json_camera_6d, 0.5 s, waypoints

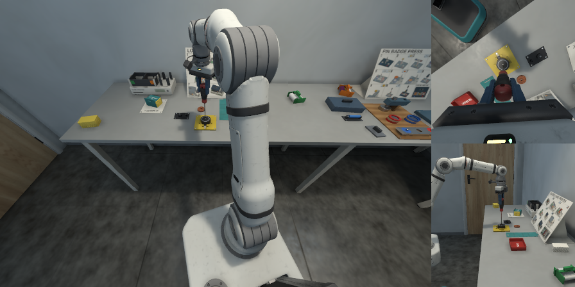R -57 -254 685, -1 63 77, -89 -36 29, 31. Base. Camera 567, 0 -65 -76
{"arm": {"position": [-0.057, -0.254, 0.685], "rotation": [-0.462, 0.684, -0.564, -0.887, -0.361, 0.288], "gripper": 0.031}, "base": [0.000, 0.000, 0.000]}

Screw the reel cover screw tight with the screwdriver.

{"arm": {"position": [-0.058, -0.252, 0.684], "rotation": [0.638, 0.597, -0.486, -0.770, 0.493, -0.405], "gripper": 0.000}, "base": [0.000, 0.000, 0.000]}
